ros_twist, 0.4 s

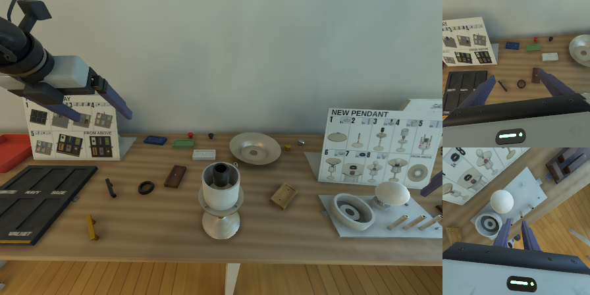R 406 -579 167, 0 1 -100, -75 -66 0, 30. L 533 312 342, 57 6 -82, 10 -99 0, 120. Base. Head 0 39. Camera 156 0 537, 78 0 -63, 0 -100 0

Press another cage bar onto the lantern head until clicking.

right_twist: {linear: {x: -0.019, y: -0.152, z: -0.090}, angular: {x: 0.00, y: -0.01, z: -0.02}}
right_gripper: {position: 0.030}
left_twist: {linear: {x: 0.000, y: 0.000, z: 0.000}, angular: {x: 0.00, y: 0.00, z: 0.00}}
left_gripper: {position: 0.120}
cmd_vel: {linear: {x: 0.000, y: 0.000}, angular: {z: 0.000}}
head: {pan: 0.00, tilt: 0.00}
